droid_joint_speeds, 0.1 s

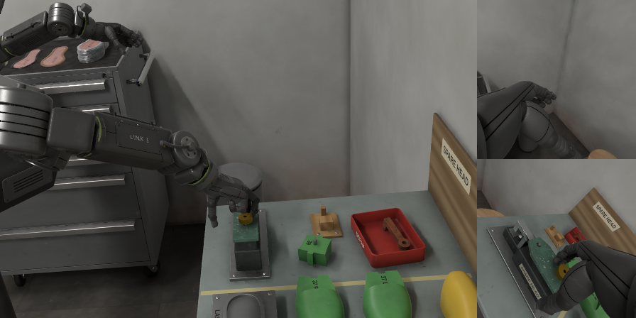R joints 46 139 -73 136 71 -27 49, 266 -499 925, -1 1 -100, 90 -43 -1, 61, tips 13 3 105, 20 75 105, 6 78 106, -8 34 52, -18 33 47. L joints 88 59 -65 120 62 -64 104, 548 138 1110, 31 -70 -65, -93 -38 -3, 81, tips 13 10 103, 18 -89 104, 3 -89 105, -11 -90 102, -24 -88 86. Torso joints 639. Base. Camera -388 -1198 1558, 62 63 -47, 68 -73 -9

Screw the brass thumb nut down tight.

[0.55, 0.06, -0.35, -0.15, 0.76, -0.17, -1.31, 0.27, 0.000, 0.000, 0.000, 0.000, 0.000, 0.000, 0.000, 0.000, 0.000, 0.000, 0.000, 0.000, 0.000, 0.000, 0.000, -0.01, 0.02, 0.00, 0.03, -0.01, 0.01, 0.01, 0.00, 0.000, 0.000, 0.000, 0.000, 0.000, 0.000, 0.000, 0.000, 0.000, 0.000, 0.000, 0.000, 0.000, 0.000, 0.000, 0.005, 0.000, 0.000, 0.00]
